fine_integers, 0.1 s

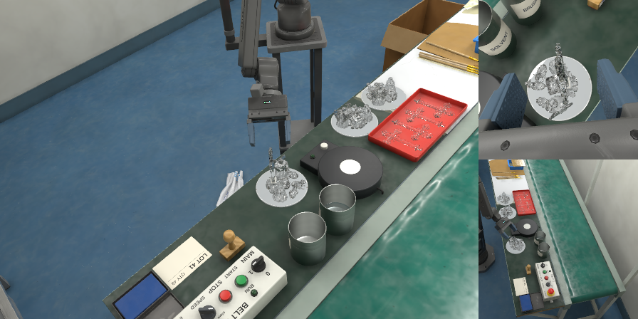R 516 -100 897, 81 -2 -59, -3 -100 0, 76. Camera 1250 -68 1550, -71 -11 -69, -3 99 -14
51618,-9958,89725,27873,-410,14260,7647

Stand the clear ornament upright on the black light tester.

53677,-10033,87026,27856,-483,14241,4847
